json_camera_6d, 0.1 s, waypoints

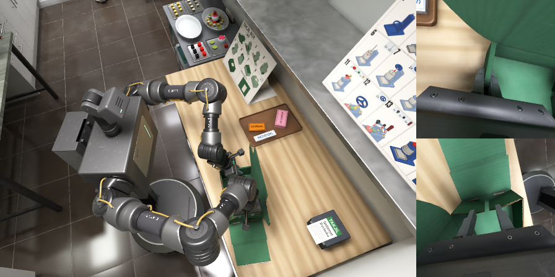R 161 323 1081, 10 54 84, -99 15 2, 44. L 153 159 1228, 56 39 73, 12 84 -54, 8. Base. Camera 1183, -9 -53 -84
{"right": {"position": [0.161, 0.323, 1.081], "rotation": [0.114, 0.830, -0.545, -0.989, 0.150, 0.021], "gripper": 0.044}, "left": {"position": [0.153, 0.159, 1.228], "rotation": [0.822, -0.387, -0.417, 0.122, 0.836, -0.535], "gripper": 0.008}, "base": [0.000, 0.000, 0.000]}

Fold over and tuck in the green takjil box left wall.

{"right": {"position": [0.162, 0.330, 1.088], "rotation": [0.119, 0.830, -0.545, -0.990, 0.144, 0.004], "gripper": 0.044}, "left": {"position": [0.158, 0.174, 1.249], "rotation": [0.824, -0.385, -0.415, 0.112, 0.829, -0.548], "gripper": 0.007}, "base": [0.000, 0.000, -0.001]}
